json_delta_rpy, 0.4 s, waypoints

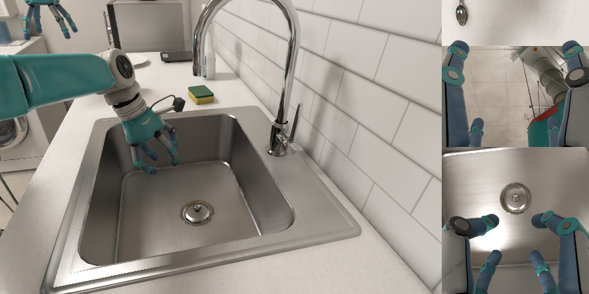R 293 -560 189, 25 -26 -93, -96 5 -27, 55, tips 0 -34 123, 34 0 123, 0 34 123, -34 0 123. L 418 -29 380, 0 0 -100, 0 -100 0, 126, tips 0 73 123, 73 0 123, 0 -73 123, -73 0 123. Camera -59 -917 540, 72 43 -55, 52 -85 2

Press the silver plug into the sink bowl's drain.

{"done": true}
